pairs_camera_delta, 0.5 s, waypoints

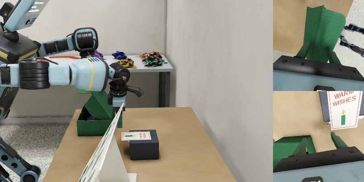R -69 114 1264, 0 86 51, 4 51 -86, 80. L -212 -33 1438, 9 96 28, -100 10 0, 59. Base. Camera 582, -1 -96 -28

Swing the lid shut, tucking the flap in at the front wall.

R: position x=+0 y=+0 z=+0 | L: position x=-30 y=+32 z=+9 rotation rx=+0.5 ry=+2.9 rz=-8.4 grip=+1 | base forward=+0 left=+0 turn_left=+0.0
